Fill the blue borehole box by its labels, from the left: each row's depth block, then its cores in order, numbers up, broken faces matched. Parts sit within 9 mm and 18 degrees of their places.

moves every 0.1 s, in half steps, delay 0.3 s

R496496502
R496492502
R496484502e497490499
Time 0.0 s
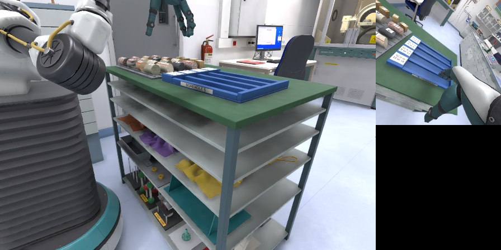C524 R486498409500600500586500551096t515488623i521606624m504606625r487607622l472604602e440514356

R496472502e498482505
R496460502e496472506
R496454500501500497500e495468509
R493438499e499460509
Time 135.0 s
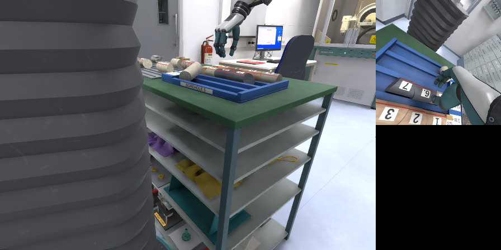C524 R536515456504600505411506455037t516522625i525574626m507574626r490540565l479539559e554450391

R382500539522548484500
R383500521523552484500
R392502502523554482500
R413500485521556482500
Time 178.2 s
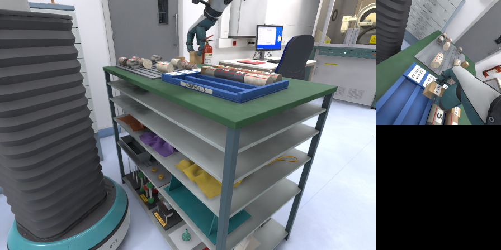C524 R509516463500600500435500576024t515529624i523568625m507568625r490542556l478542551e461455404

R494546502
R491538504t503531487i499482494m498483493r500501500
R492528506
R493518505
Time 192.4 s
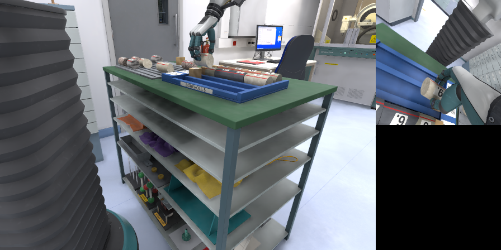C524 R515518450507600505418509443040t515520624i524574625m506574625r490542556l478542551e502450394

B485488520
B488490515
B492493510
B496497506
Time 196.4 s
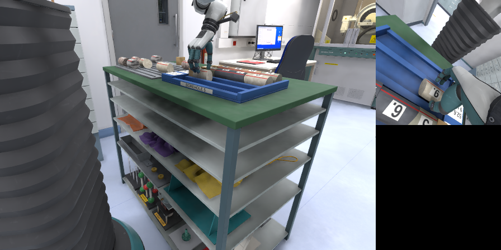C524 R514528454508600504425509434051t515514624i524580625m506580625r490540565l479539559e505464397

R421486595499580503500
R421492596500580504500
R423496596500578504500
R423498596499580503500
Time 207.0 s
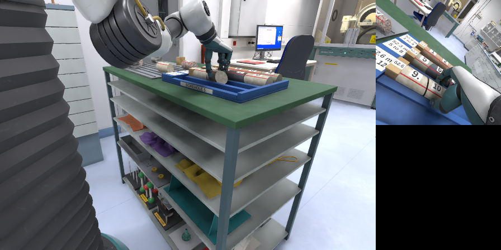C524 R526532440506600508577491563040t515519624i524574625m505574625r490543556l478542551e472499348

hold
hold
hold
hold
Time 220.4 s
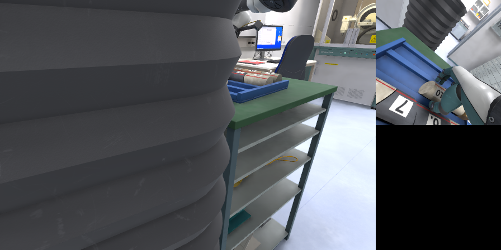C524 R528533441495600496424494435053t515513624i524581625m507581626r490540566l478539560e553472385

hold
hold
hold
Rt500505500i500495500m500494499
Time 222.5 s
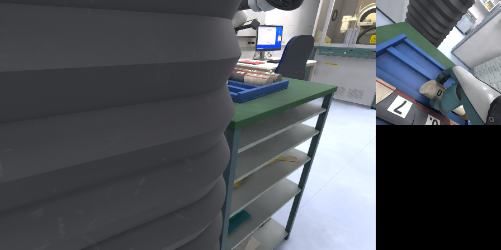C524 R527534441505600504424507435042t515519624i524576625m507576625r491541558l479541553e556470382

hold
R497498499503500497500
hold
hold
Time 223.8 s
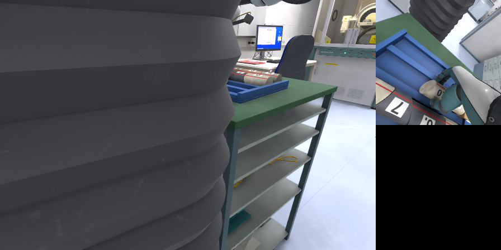C524 R527534442518597515426523437042t515519624i524576625m507576625r490542556l478542551e559468379

Rt500497500i500505500m500504500r500499500
Rt500493499i500507500m500507500r500499502l500499501
Rt500494499i500508500m500507500r500499505l501497503
Rt500498500i500508500m500507500l501498505
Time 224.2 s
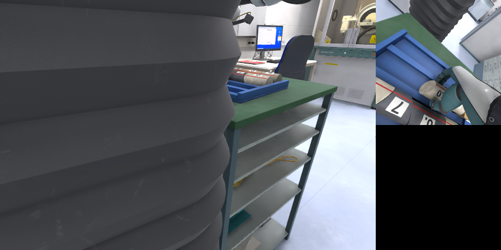C524 R527534442518597515426524437046t515516625i524577625m507578625r490541556l478542551e559468379

Ri500507500l500499503
R497494497i500507501r500501504l500500502
R498478494500500500500i500507501m500504501r500501504l500500502
R501456506497506503500m500501501r500500504
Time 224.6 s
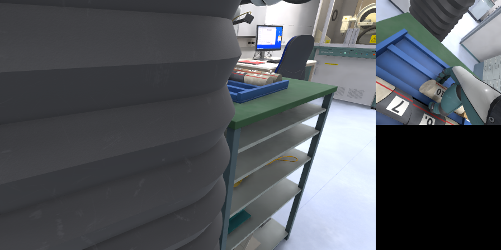C524 R527533442518597516426524437056t514511624i524581625m506583625r490540561l479539555e560468379

R503436527494516507500i500497500m500496500r500500502l501500502
R509436553492530512500i500493500m500495500
R515458570491538515500m500496500r500500501l500500502
R514482568492538517500
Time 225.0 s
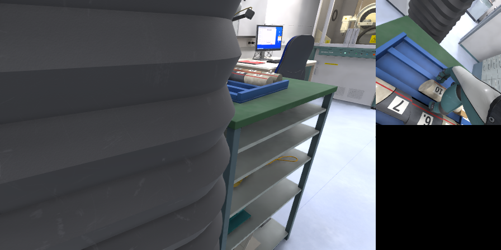C524 R527529443517598514424522439060t514512624i524588626m506586626r490541565l478539557e562463380

R509496551492528512500l500500501
R503498527496516506500
R499498509499506503500
hold
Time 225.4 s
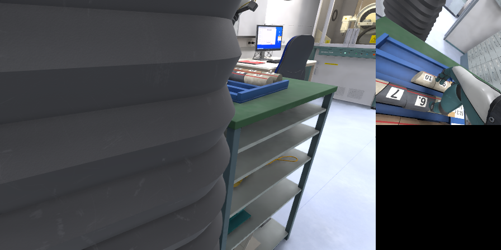C524 R529522455509599505410511457054t514512624i524581626m506581625r490541566l478539559e556465387

R498496496
hold
hold
B503500503
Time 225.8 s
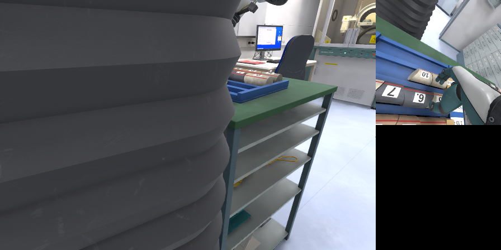C524 R530522457508600503408508461054t514512624i524581626m506581625r490541566l479539559e552467390

B510500511
B521500522
B531501532
B538502540
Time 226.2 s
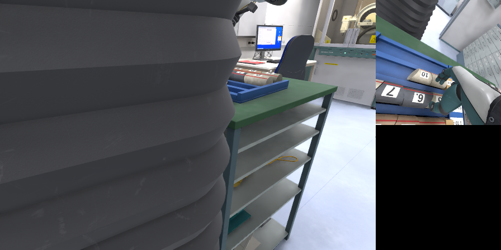C524 R529522458508600504409508460054t514512624i524581626m506581625r490541566l479539559e552467390

B543502544
B544502546
B541502543
B535501538
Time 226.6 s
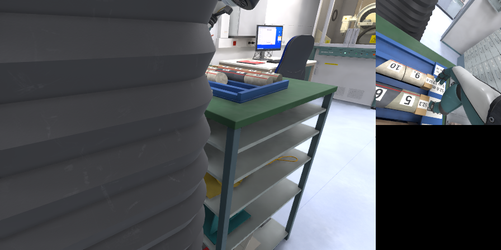C524 R507522476507600504413508451054t514512624i524581626m506581625r490541566l479539559e538468408

B527501529
B516500518
hold
hold
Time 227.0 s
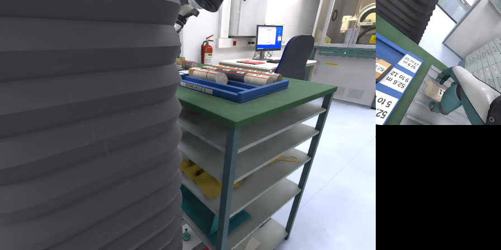C524 R478522495507600505420508441054t514512624i524581626m506581625r490541566l479539559e518467432

hold
hold
hold
hold
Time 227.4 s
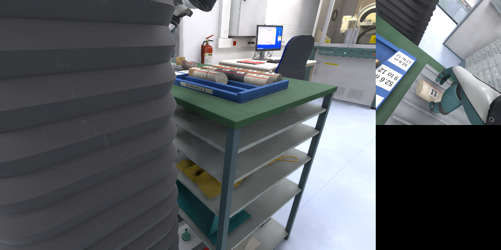C524 R474522497507600505421508440054t514512624i524581626m506581625r490541566l479539559e513466437

hold
hold
hold
R498508496t501499500i500502500m500502500
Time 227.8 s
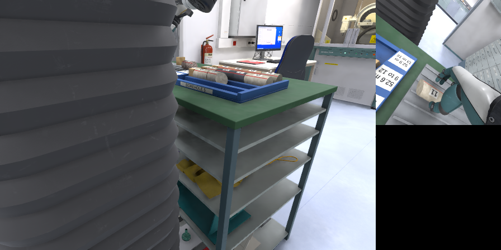C524 R474522497507600505421508440054t514512624i524581626m506581625r490541566l479539559e512467437

R495522498
R495536498i500501500
R497542497t500499500
R498542496
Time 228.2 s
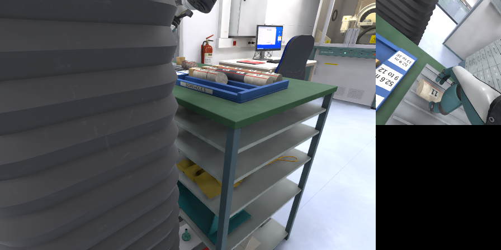C524 R474523497507600505421508440056t515512624i524582626m506582625r490541566l479539559e512467437

R498534496
R499522498
R499512498
R499504498
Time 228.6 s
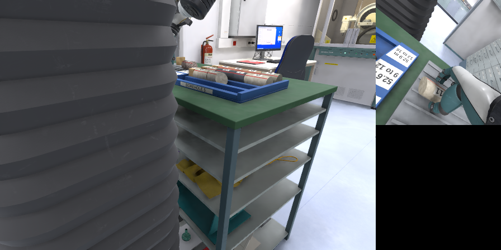C524 R473532497507600505421508440057t515511624i524583626m506583625r490541566l479539559e508472436

hold
hold
hold
hold
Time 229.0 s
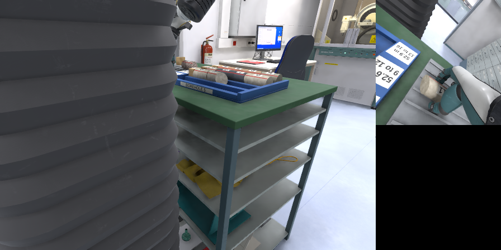C524 R473535497507600505421508440057t515511624i524583626m506583625r490541566l479539559e506474436

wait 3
Rt500505500i500495500m500495500
hold
Rt500505500i500495500m500495500
Rt500504500i500495500m500495500
Rt500504500i500494500m500495500
Rt499500500i500499500m500499500
Rt501513498i499493499m500494498r500500498l500500499
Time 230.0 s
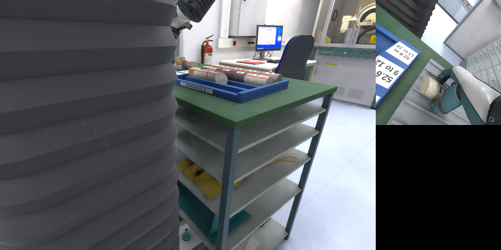C524 R473535497507600505421508440046t515516624i524577626m506578626r490541566l479539559e506474436

R501496497t502527494i499487497m499488496r500500497l501500497
Rt503535489i498482495m499483494r500500497
Rr500500497l501501497
R498488496t503535489i498480495m500481494r500500497
R498478496r500500497l500500498
R498456496r500500497l500500498
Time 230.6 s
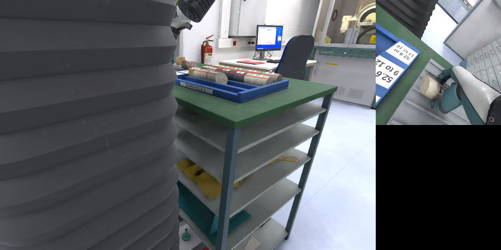C524 R473535497507600505421508440042t515519624i524576625m506576625r490540563l479539557e506474436

R498430496500498500500
R506416482500486500500r500501497l500501498
R517422462500464500500
R524444449500450500500
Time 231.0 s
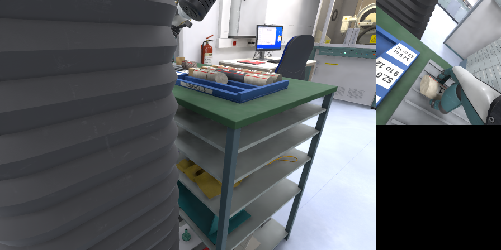C524 R473532497507600505421508440042t515519624i523576625m507576625r490540560l479540554e508473436

R526470448500448500500r499501499l500501499
R521488458500458500500
R513498470500470500500
R508498483500482500500r500501499
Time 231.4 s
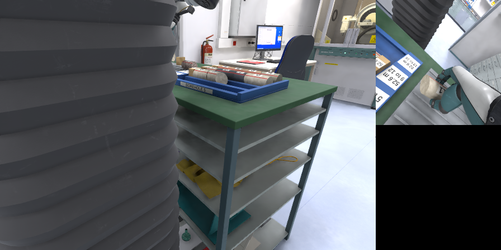C524 R476519492506600507434509426042t515519624i523576625m507576625r490541557l479541552e516464436

R502496490
hold
hold
hold
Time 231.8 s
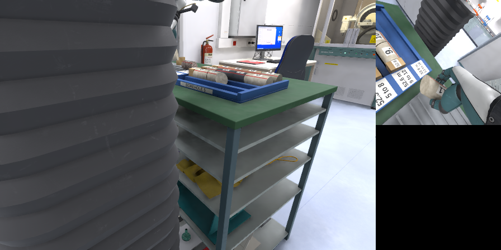C524 R479518486504600508452509413042t515519624i523576625m507576625r490542557l478541551e520460435

B497501496
B489503484
B478507467
B467511451
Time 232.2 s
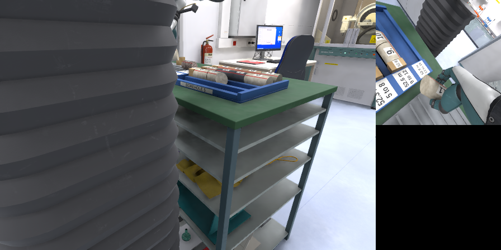C524 R479518486504600508453509412042t515519624i523576625m507576625r490543556l478541551e520460435

B459513439
B454515432
B454515432
B457515436
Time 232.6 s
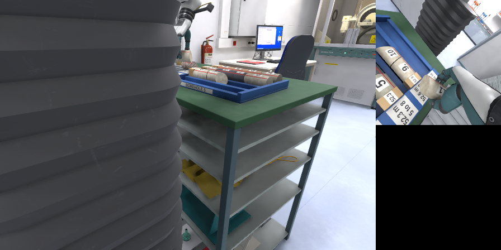C524 R499519472505600507443509418042t515519624i523576625m507576625r490543556l478541551e532459420

B464512445
B474509459
B485505476
hold
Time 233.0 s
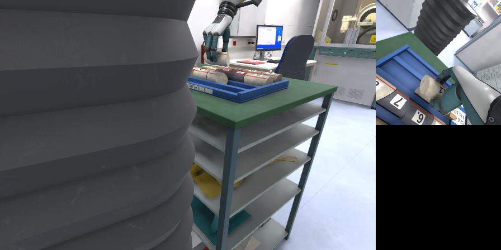C524 R531518437506600507428509431042t515519624i523576625m507576625r490543556l478541551e552460382

hold
hold
hold
hold
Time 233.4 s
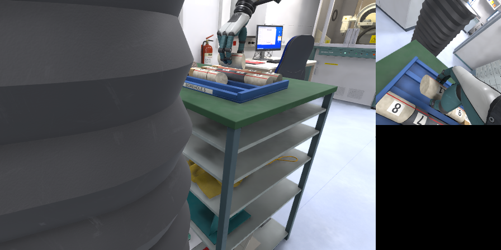C524 R538518427506600506424509435042t515519624i523576625m507576625r490543556l478541551e557462366

hold
hold
Rt504535488i499481496
hold
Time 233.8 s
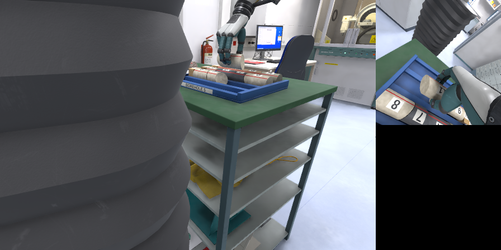C524 R538518428507600506425509435042t515519624i523576625m507576625r490543556l478541551e558460366

hold
hold
R500502496
R501514493500502500500
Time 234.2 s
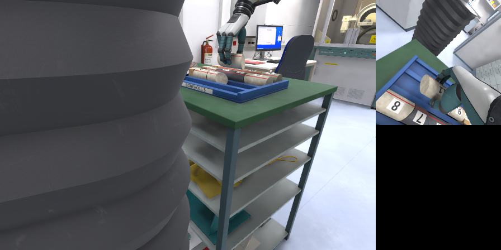C524 R538518428507600506425509435042t516519624i525576625m507576625r490543556l478541551e558460366

R503532492
R501546493
R498550496
R496544500
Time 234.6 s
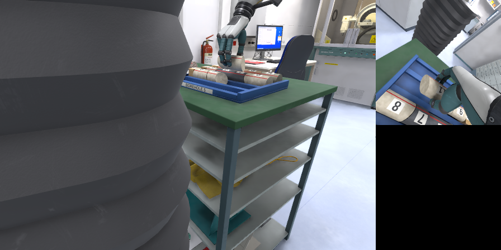C524 R538520427507600506424509435042t516519624i525576625m507576625r490543556l478541551e558461365

R494534502
R494526502
R494516502
R496508502
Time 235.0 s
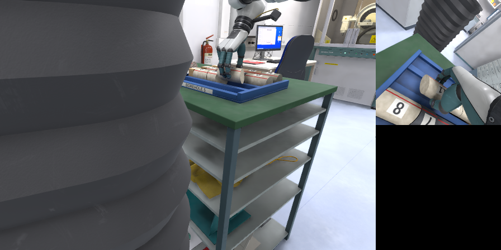C524 R539531427506600506424508436042t516519624i525576625m507576625r490543556l478541551e554468365

R496500500
R497496499
hold
hold
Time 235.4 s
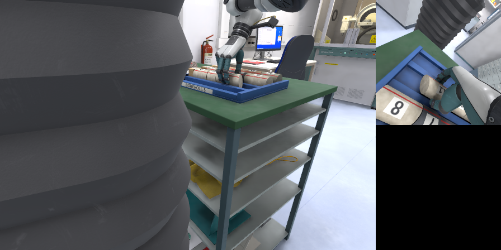C524 R538535428507600506424509436042t516519624i525576625m507576625r490543556l478541551e550473366

R498498496t503527493i498485497m499486496
Rt501509499i499495500m499495499
Rt500499500i500501500m500501500
R497496499t500498500i500504500m500503500
Rt500497499i501506500m501505500
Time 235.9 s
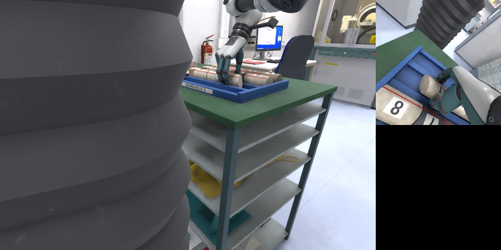C524 R538535428507600506424509436042t516518624i524576625m507576625r490543556l478541551e550473366

hold
hold
R499484498t500499500m500501500
R497468499500502500500
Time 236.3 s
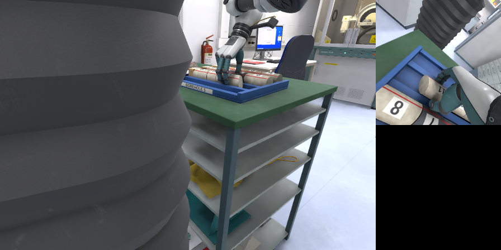C524 R538535428506600506424509436050t516515624i525580625m507580625r490543556l478541551e550473366

R495444509500508500500t500499501i499498500m499499500r500498502l500499502
R489430520500516500500t500500501r500499504l500499503
R482440538500530500500r500499503l501497504
R475464550500538500500t499501500r500499506l501499505
